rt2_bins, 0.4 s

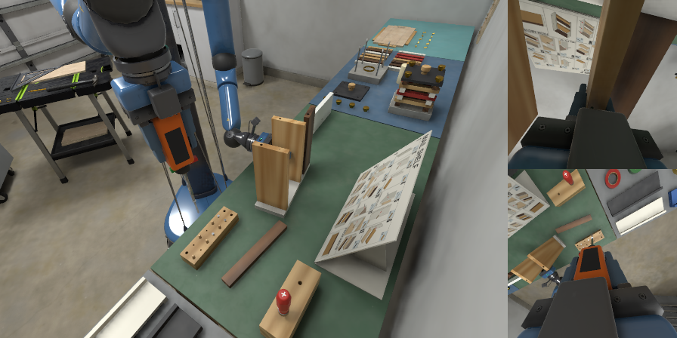R 720 -31 1286, 1 0 -100, 28 -96 0, 46. L 467 312 948, 73 69 1, -69 73 0, 23. Base. Camera 1092 -9 1557, -69 21 -70, 35 93 -7

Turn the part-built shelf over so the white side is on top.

0 128 128 128 128 128 128 155 128 128 133 125 126 128 254 128 128 128
